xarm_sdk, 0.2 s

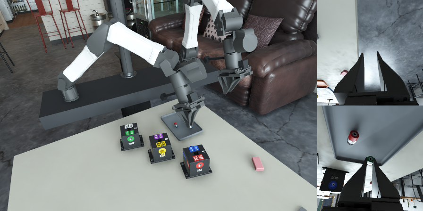R 443 97 26, 51 12 -85, -23 97 0, 11. L 410 284 102, 32 2 -95, -26 96 -7, 24. Camera 982 -200 522, -79 27 -55, 37 92 -8
right.set_servo_cartesian([442.9, 97.1, 25.8, -179.8, 31.8, -166.3])
right.set_gripper_position(121)
left.set_servo_cartesian([410.3, 284.3, 101.6, -175.6, 18.4, -163.3])
left.set_gripper_position(277)

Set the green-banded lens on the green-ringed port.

right.set_servo_cartesian([443.0, 100.4, 28.5, -180.1, 32.4, -178.5])
right.set_gripper_position(7)
left.set_servo_cartesian([410.3, 284.2, 101.6, -175.6, 18.4, -163.4])
